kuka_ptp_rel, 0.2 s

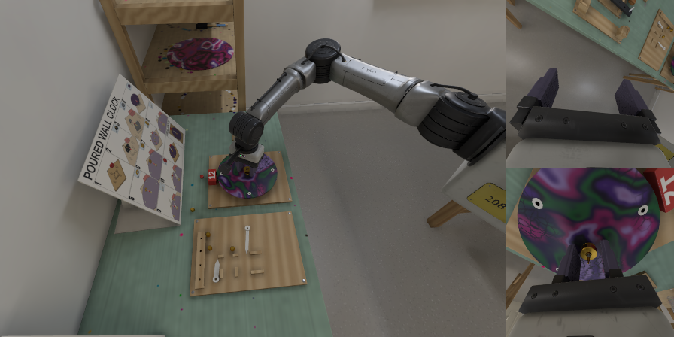R joints 100 95 -113 103 86 -77 165, 357 -590 47, 1 0 -100, 41 -91 0, 36. L joints 71 52 -45 128 81 -88 -129, 466 191 274, 43 -39 -81, -35 -90 25, 94. Torso joints 338. Base. Camera 659 -208 659, -40 -47 -79, -76 64 1

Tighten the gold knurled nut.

R: PTP_REL {A1 7.36, A2 0.27, A3 -7.09, A4 -0.04, A5 -0.54, A6 -0.39, A7 -11.78}
L: PTP_REL {A1 -0.46, A2 0.03, A3 0.09, A4 0.17, A5 -0.30, A6 0.12, A7 -0.03}
SET_torso({t1 2.4})
